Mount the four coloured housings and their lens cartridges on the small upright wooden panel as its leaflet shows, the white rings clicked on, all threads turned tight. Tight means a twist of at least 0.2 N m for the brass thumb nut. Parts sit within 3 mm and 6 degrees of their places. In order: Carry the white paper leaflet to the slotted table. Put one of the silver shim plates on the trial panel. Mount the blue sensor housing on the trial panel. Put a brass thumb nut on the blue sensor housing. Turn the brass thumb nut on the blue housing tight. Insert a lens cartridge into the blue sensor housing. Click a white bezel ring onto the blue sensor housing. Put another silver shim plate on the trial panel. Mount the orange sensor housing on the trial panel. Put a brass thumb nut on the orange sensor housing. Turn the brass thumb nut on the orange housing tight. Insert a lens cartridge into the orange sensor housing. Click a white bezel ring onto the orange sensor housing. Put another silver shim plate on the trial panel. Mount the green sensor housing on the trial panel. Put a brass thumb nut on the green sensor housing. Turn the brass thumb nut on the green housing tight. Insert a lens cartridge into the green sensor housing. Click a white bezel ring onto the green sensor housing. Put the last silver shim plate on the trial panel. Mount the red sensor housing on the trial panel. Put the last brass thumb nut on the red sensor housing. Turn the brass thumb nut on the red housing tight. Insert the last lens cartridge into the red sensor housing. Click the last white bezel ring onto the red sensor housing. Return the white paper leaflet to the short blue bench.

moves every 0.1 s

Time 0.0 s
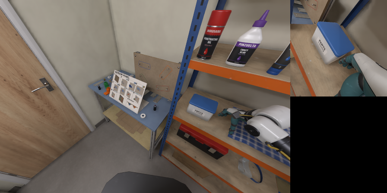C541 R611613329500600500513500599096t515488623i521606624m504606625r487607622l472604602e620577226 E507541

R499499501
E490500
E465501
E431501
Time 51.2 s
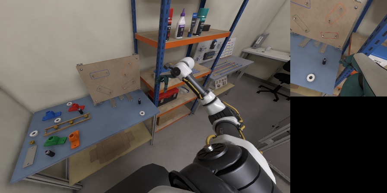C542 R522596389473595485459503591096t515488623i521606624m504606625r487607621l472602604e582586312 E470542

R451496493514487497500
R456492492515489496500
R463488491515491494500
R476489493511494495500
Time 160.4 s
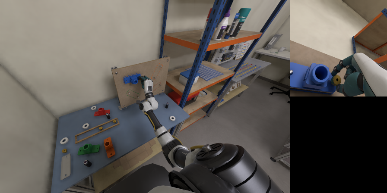C542 R489594412451500587527405515001t502535624i528559626m507544574r490541565l479540559e533623292 E470542

Rt508503499i495497498
Rt509503499i494498498
Rt510503498i494497498
Rt511504498i494496498
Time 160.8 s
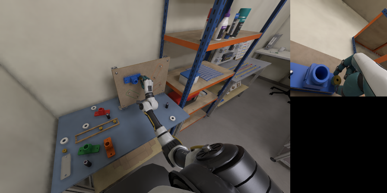C542 R489594412451500587527405515007t508531624i522563626m507544574r490541565l479540559e533623293 E470542

Rt510505498i494495498
Rt508506499
Rt504500500i497501500
Rt502498500i498503500
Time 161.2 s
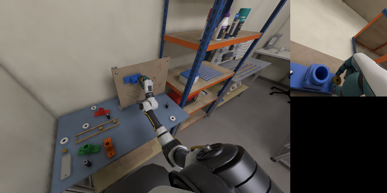C542 R489594412451500587527405515011t515529624i516565626m507544574r490541565l479540559e533623293 E470542

Rt502496500i499505500
Rt498497500i502503500
Rt492499500i508501500
Rt487503500i513497500
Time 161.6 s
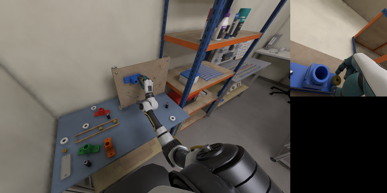C542 R489594412451500587527405515015t510526624i521569626m507544574r490541565l479540559e533623293 E470542

Rt486507500i513494500
Rt492508500i508493500
Rt499508499i501492499
Rt504508500i496492499
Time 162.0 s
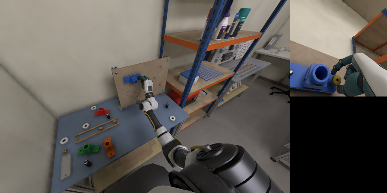C542 R489594412451500587527405515002t501534624i530560625m507544574r490541565l479540559e533623293 E470542

Rt506507499i495492498
Rt506504500i496496499
Rt507504500
Rt507503500i496497499
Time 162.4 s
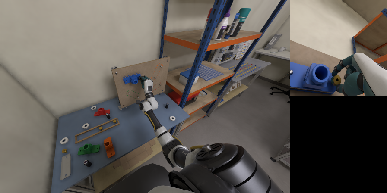C542 R489594412451500587527405515002t503534624i527559625m507544574r490541565l479540559e533623292 E470542

Rt509503499i495498499
Rt510503498i494498498
Rt511504498i494497498
Rt510505498i494496498
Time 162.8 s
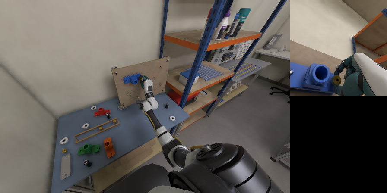C542 R489594412451500587527405515008t510530624i520563625m507544574r490541565l479540559e533623293 E470542

Rt509506499i495495499
hold
Rt503499500i498502500
Rt502496500i499504500
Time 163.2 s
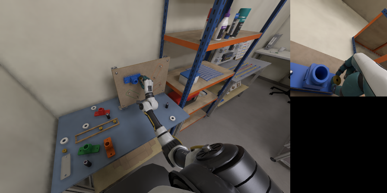C542 R489594412451500587527405515011t515528624i516566626m507544574r490541565l479540559e532623293 E470542

Rt500496500i500504500
Rt495497500i505502500
Rt489501500i511499500
Rt486505500i514495500
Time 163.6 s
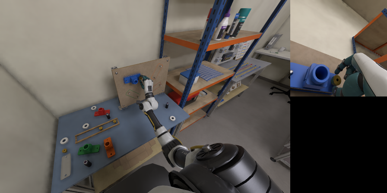C542 R489594412451500587527405515015t507526625i524568626m507544574r490541565l479540559e533623293 E470542

Rt489508500i511493500
Rt496508499i504493499
Rt502508499i497492498
Rt506508499i495492498
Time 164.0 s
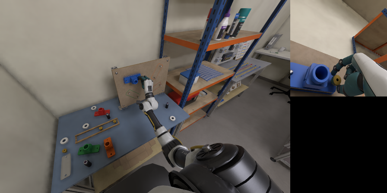C542 R489594412451500587527405515002t501534624i530560625m507544574r490541565l479540559e533623292 E470542

Rt507505500i496495499
hold
Rt507503499i496497499
Rt508503499i495497499
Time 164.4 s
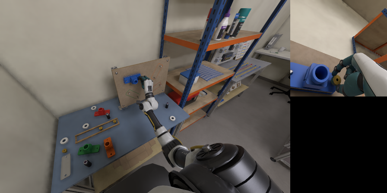C542 R489594412451500587527405515003t503533624i526559625m507544574r490541565l479540559e533623292 E470542

Rt509503499i494498499
Rt510504499i494497499
Rt510505498i494497498
Rt510506498i495495498
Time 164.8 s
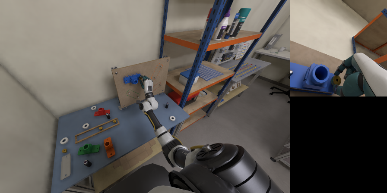C542 R489594412451500587527405515009t511530624i519564626m507544574r490541565l479540559e532623293 E470542

Ri496494498
Rt504500500i497501500
Rt502497500i498504500
Rt501496500i499505500
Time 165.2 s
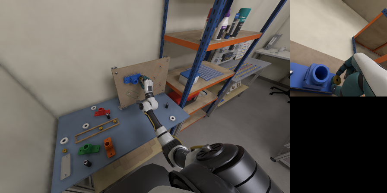C542 R489594412451500587527405515013t515528624i515567626m507544574r490541565l479540559e533623293 E470542

Rt497497500i503503500
Rt491500500i509500500
Rt486504500i514496500
Rt487507500i513493500
